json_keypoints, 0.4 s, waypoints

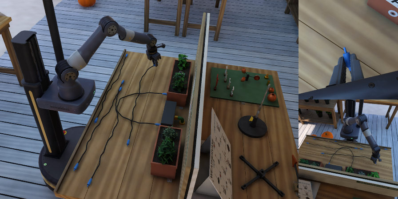R 524 439 71, 16 20 -97, 77 -64 0, 12. Base. Camera 781 -1210 1222, -13 73 -67, 98 20 3
{"arm": {"points": [504.3, 415.1, 186.5, 511.4, 449.4, 70.6, 536.3, 428.7, 70.5]}, "base": [0.0, 0.0, 0.000]}

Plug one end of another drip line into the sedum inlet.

{"arm": {"points": [527.7, 337.4, 179.8, 551.8, 358.3, 63.7, 559.5, 339.4, 63.6]}, "base": [-0.1, 0.0, 0.000]}
